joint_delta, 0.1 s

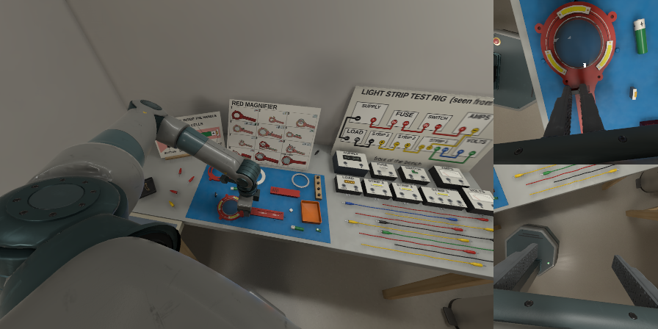R joints -15 124 15 121 -62 72 -145, 449 -426 430, 0 0 -100, 0 -100 0, 128. L joints 64 49 -105 121 -124 71 14, 420 238 23, 0 0 -100, 92 39 0, 14. Torso joints 898. Base. Head 33 50. Camera 119 42 756, 54 35 -77, 55 -84 0

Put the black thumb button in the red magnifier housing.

L497500499497497497499496 E499500
